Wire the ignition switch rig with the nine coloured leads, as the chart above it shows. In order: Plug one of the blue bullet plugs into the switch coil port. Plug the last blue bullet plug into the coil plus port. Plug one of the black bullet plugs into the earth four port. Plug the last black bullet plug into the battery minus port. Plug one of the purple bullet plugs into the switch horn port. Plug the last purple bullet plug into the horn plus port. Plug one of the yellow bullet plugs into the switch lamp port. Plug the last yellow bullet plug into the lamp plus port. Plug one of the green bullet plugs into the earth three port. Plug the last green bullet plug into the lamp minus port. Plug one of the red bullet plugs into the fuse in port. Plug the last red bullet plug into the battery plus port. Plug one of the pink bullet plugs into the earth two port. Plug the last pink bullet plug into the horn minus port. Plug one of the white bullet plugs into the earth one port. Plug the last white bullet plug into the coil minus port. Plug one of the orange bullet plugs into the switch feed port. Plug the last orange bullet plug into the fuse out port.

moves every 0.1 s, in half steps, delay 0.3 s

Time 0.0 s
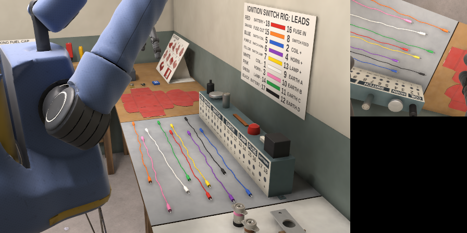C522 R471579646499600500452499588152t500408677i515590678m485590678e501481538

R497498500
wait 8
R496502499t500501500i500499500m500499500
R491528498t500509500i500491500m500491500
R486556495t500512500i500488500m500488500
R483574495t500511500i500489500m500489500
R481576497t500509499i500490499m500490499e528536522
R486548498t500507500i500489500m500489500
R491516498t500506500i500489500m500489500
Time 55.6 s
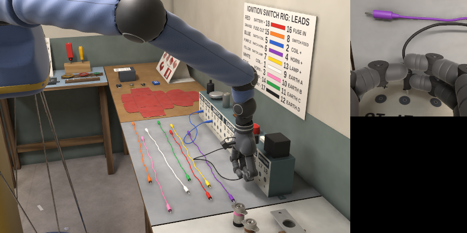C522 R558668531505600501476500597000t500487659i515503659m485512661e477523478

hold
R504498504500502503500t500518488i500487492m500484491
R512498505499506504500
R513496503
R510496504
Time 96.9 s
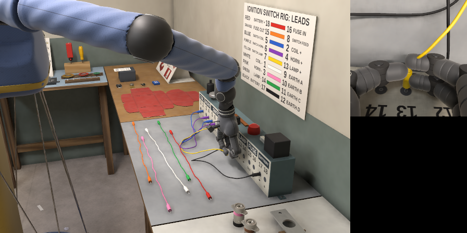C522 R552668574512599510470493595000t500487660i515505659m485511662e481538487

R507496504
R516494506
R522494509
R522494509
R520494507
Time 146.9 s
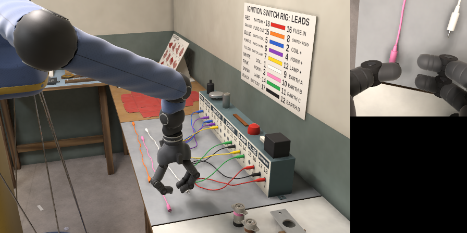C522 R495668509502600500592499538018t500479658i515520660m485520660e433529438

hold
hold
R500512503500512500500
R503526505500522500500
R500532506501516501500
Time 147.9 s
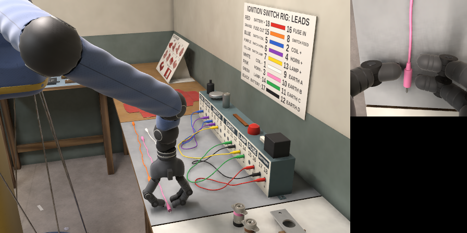C522 R491680509499600500598501521017t500480658i515519660m485519660e435532439

Rt500503500i500495500m500495500
Rt500498500i500495500m500501500
Ri500495500
Ri500494499
Ri500494500
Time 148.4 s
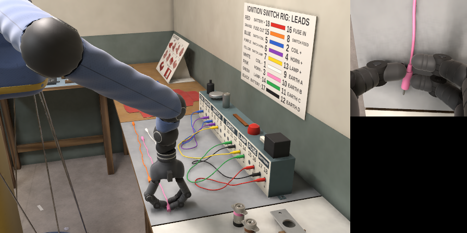C522 R491681509500600500598500521004t500486659i515512660m485513661e436533439

Ri500494500
Rt500504498i500498498m500497498
Rt500509496i500495496m500492497
Rt500514493i500493494m500489495
R497492503i500492495m500489495
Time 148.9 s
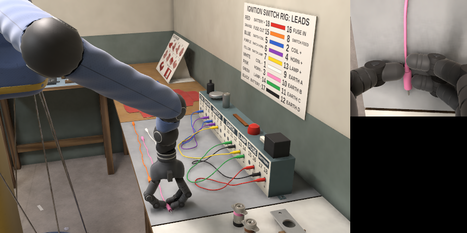C522 R491681509500600500598500521004t500483659i515505661m485515660e436533439

R500470506500496500500
R505442512500490500500t500512493i500491495m500489495
R518418537499474501500i500490494m500488494e518480510
R529414566496458504500t500513492e551476530
R547434595495448506500t500514492i500490494m500487494e590488561
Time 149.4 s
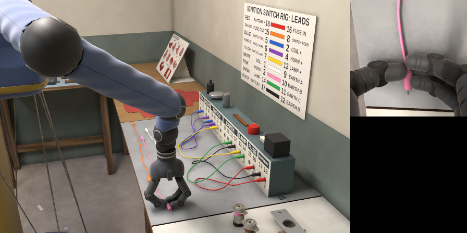C522 R491679509500600500598500522000t500487658i515505659m485513660e435532439

R553462612495444506500t500514491i500489494m500487493e608496580
R555484621495444503500t500515491m500486493e615498594
R555492621493446502500t500515490i500488493
R552494622493446502500t500516490m500485492
R552496622494446500500
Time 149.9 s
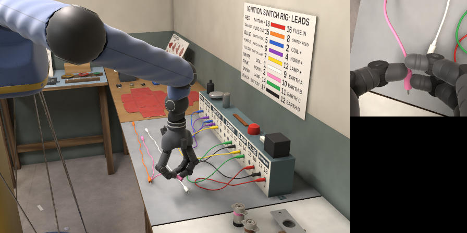C522 R500662527498600497583503556000t500487658i515504659m485513660e450528449

R552496622494446500500t500517489i500487492m500484492e589500617
R552496622494446500500e581496617
R554494623496448499500e572500620
R554496620496448499500t500518488m500483491e564500621
R552496619494446498500e555500619
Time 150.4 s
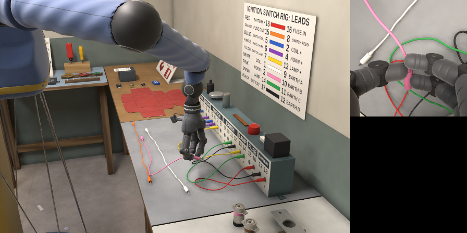C522 R515661559499600491545508589000t500487659i515503660m485513661e477528479

R551500617496448496500e548498618
R549512602497456497500
R546524581497466497500
R543528554500476497500
R535526533500486497500
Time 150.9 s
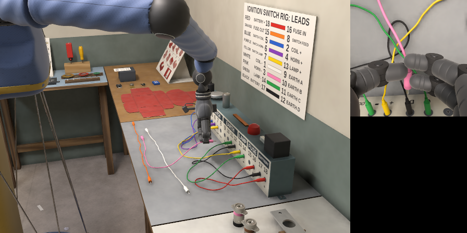C522 R530661591505599487498513599000t500487659i515503660m485512661e494527512

R519514514
hold
hold
R497496500501500499500
hold
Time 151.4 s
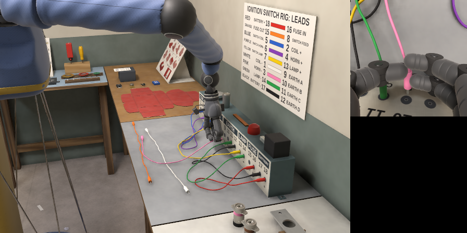C522 R540668604508599487479514597000t500487659i515503660m485512661e499531528

hold
hold
hold
R501498501500504500500
R506498502501506499500
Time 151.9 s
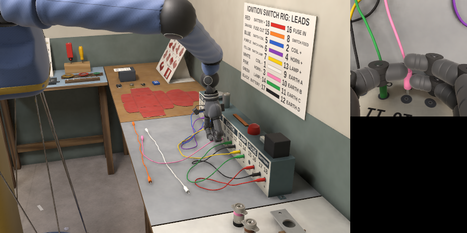C522 R540668604509599488479514597000t500487659i515503660m485512661e498531527

R510498504
R510498504499502499500
R512498505
R513496506
R513494506
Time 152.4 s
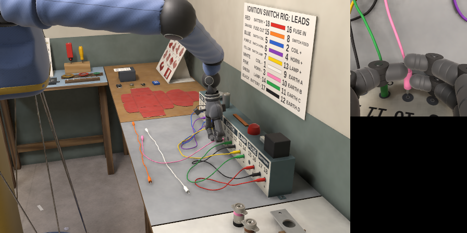C522 R542668604509599488482513597000t500487659i515503660m485512661e498531527

R516494506e502498513
R519496506e502498515
R519496506
hold
hold
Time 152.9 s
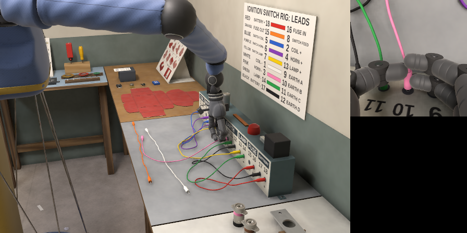C522 R545668605509599487482514597000t500487659i515503660m485512661e499531531

R501496501
R496496499
R494496500
hold
hold
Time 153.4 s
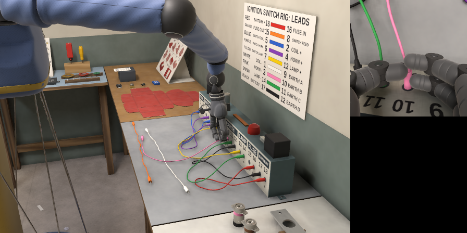C522 R547668606509599487482514597000t500487659i515503660m485512661e499531531

hold
hold
Rt500516489i500489492m500485491
R494494500t500507495i500500497m500494495
R486474501501496501500t500496498i500512500m500504498
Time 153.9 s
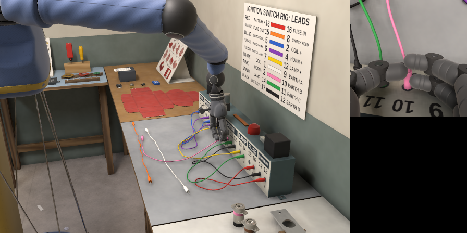C522 R546668606509599487482514597000t500487659i515503660m485512661e499531531

R469456505501486501500t500492500i500516501m500507499
R434454514503464503500t500491499i500515500m500508499
R405470525504442504500t500494501i500509501m500505501e494474468
R389488535503436505500i500503500m500502500e496484480
R385496542502440507500e500492497
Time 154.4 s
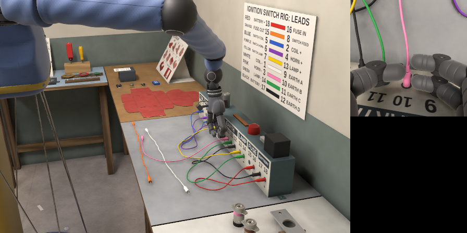C522 R542663606509599489475513596010t500483658i515515660m485516660e499528528

R384500547502444507500e502500504
R382504548503446508500e502506513
R382502548502448507500e505504521
R384502547500448508500e507506531
R382504545500448508500e508510536
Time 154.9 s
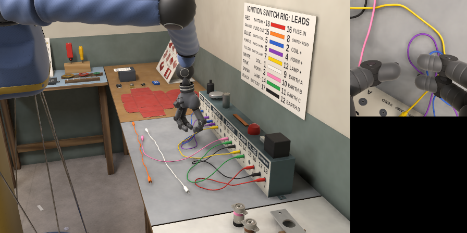C522 R513661616509600497428509569019t500478659i515520660m485520660e498524525

R385500548499448507500e510506549
R384504547499448507500e510510555
R389510546499450507500
R402530538498458506500
R418544532499466504500
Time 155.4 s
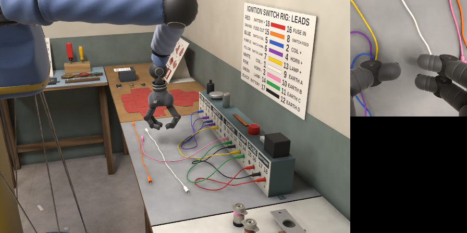C522 R482662628504600500404504527019t500479659i515520660m485520660e500524535

R442546523499478504500
R461538514500486503500
R481520507
hold
hold
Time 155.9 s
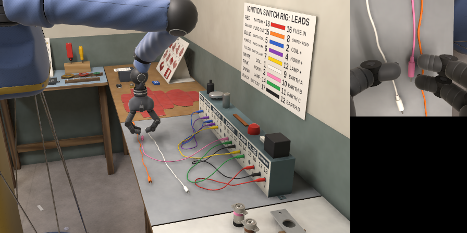C522 R461671637500600500400500496019t500479659i515520660m485520660e502533552

R501512501503502508500
R504528501506504514500e495522455
R503532500506504511500
R500528500t500506500i500496500m500496500
R497516500501500501500i500495500m500495500
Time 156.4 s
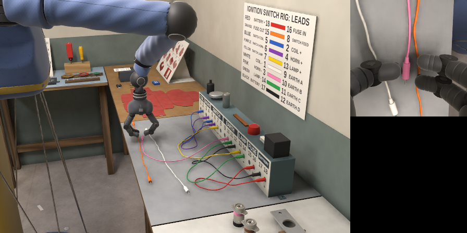C522 R460675637497600501400497495019t500479659i515520660m485520660e501537551

Rt500506500i500495500m500495500
R497498500t500504500i500495500m500495500
Rt500503500i500495500m500495500
Rt500503500i500495500m500495500
Rt500498500i500495500m500501500
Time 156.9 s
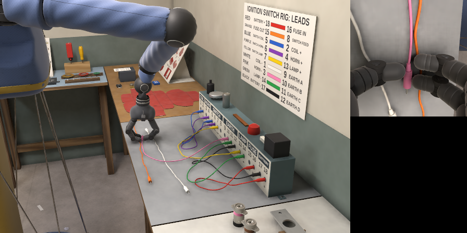C522 R460680637493600504400493496008t500485659i515515660m485515660e500541547

Ri500495500m500501500
Ri500495500
Ri500495500
Ri500495500
Rt500502499i500500499m500499499
